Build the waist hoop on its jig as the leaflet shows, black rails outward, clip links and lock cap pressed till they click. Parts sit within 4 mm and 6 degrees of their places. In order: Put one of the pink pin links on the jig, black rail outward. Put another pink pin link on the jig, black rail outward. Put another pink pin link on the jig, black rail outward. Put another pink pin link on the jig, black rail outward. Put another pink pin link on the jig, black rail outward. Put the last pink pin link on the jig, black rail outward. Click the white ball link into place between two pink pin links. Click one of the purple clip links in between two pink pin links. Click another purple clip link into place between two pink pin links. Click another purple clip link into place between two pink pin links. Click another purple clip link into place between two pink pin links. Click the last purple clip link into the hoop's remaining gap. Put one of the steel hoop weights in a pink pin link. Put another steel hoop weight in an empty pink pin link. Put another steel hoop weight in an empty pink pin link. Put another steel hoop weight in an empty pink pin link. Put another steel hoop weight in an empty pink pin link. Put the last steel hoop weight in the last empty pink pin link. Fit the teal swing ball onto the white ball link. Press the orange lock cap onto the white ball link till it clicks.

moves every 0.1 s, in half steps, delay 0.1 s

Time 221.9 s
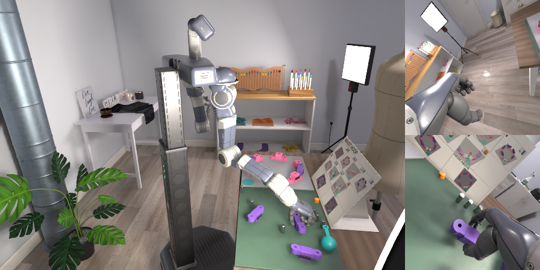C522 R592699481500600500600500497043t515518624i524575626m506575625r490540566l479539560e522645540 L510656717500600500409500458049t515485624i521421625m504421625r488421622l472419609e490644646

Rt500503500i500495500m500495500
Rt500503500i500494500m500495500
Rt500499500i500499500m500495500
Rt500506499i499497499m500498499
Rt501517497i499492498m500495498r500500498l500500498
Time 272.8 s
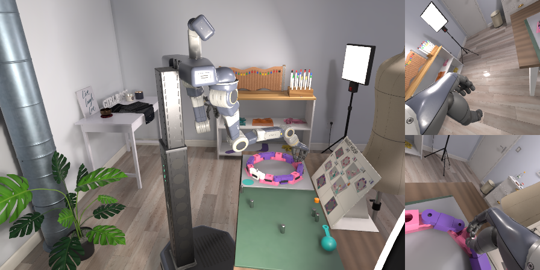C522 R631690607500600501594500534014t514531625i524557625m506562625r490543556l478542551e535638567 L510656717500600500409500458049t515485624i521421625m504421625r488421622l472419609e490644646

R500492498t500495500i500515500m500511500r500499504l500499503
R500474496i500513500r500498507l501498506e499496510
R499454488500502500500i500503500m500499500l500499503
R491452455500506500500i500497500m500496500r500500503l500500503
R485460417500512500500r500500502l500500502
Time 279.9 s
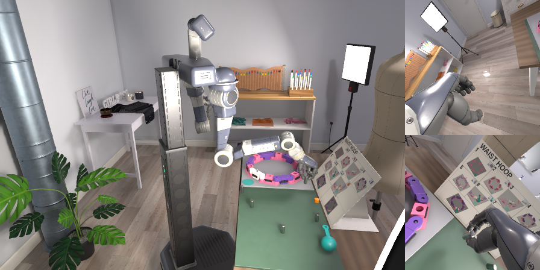C522 R615676538500600500600500509010t515535624i524560625m506560625r490542556l478542551e516646543 L510656717500600500409500458049t515485624i521421625m504421625r488421622l472419609e490644646

R503498616500474500500
R503498614502476500500
R502506602502478500500e515498523
R501514584500482500500e511496523
R499524552500488500500
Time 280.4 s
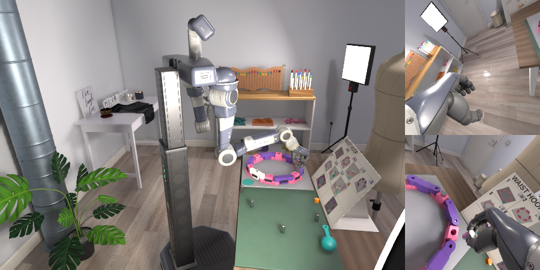C522 R616677569500600500595500531010t515535624i524560625m506560625r490543556l478542551e518645545 L510656717500600500409500458049t515485624i521421625m504421625r488421622l472419609e490644646

R499526522
R498518504
hold
Rt500512497i499493498
hold
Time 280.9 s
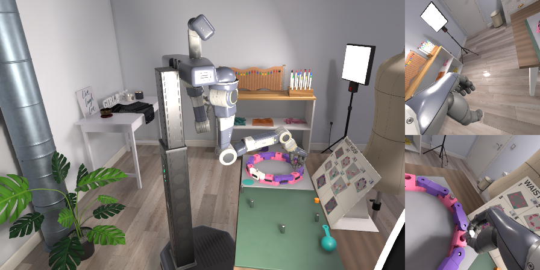C522 R616682574500600500594500534010t515535624i524560625m506560625r490543556l478542551e518645546 L510656717500600500409500458049t515485624i521421625m504421625r488421622l472419609e490644645

hold
hold
hold
R498498496
hold
hold
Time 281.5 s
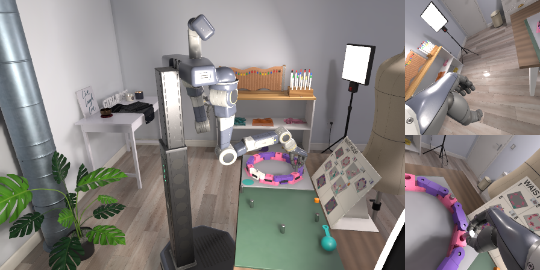C522 R616682574500600500594500534009t514535624i524559625m506560625r490543556l478542551e518645546 L510656717500600500409500458049t515485624i521421625m504421625r488421622l472419609e490644645

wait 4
R496502500
R494506502
R496508500
R498506500
R498506498
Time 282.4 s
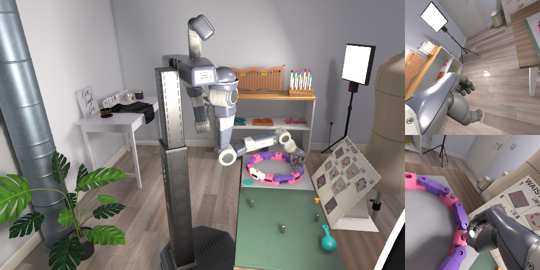C522 R616683574500600500594500534009t514535624i524559625m506560625r490543556l478542551e518645545 L510656717500600500409500458049t515485624i521421625m504421625r488421622l472419609e490644645

R498508498
R498510498
R498510500
R498506500
hold
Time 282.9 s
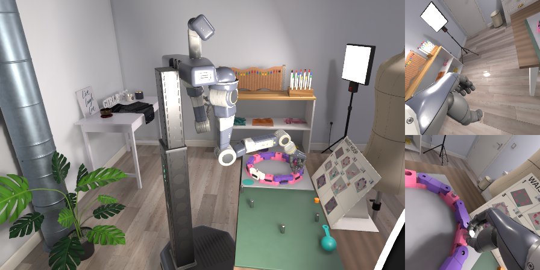C522 R616686574500600500594500534009t514535624i524559625m506560625r490543556l478542551e517645545 L510656717500600500409500458049t515485624i521421625m504421625r488421622l472419609e490644645

hold
R498508498
R498516498
R498518498
R500514498
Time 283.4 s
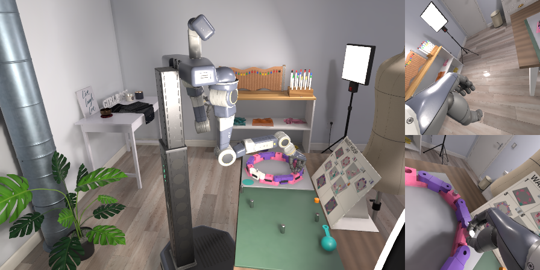C522 R616688574500600500594500534009t514535624i524559625m506560625r490543556l478542551e517645545 L510656717500600500409500458049t515485624i521421625m504421625r488421622l472419609e490644645

hold
R498500498
hold
hold
R498502500t501510497i499496499m500496499
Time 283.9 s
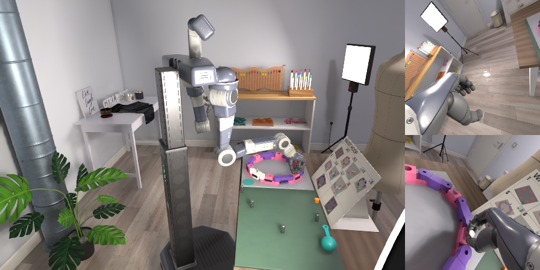C522 R616690574500600500594500534009t514535624i524559625m506560625r490543556l478542551e517645544 L510656717500600500409500458049t515485624i521421625m504421625r488421622l472419609e490644645

R500504500t500503499i499498499m500499499
Rt500499500i500501500m500501500
R498502498t500498500i500502500m500502500
Rt500497500i500503500m500503500
Rt500495500i500504500m500504500
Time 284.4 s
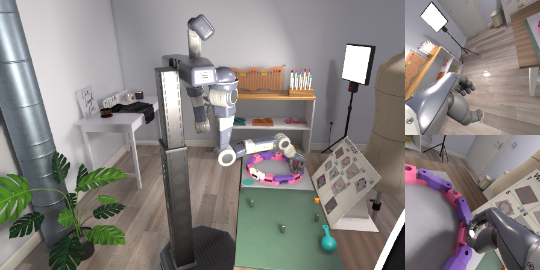C522 R616690574500600500594500534013t514534624i524561625m506562625r490543556l478542551e517645544 L510656717500600500409500458049t515485624i521421625m504421625r488421622l472419609e490644645

R498500498t501490500i500508500m500507500r500500503l500498504
R498494498t501489500i500506500r500499504l500499503
R498476498m501503500r500498507l501498506
R499458492t500499500r500499504l501500503
R498452462500506500500r500501503l500500503
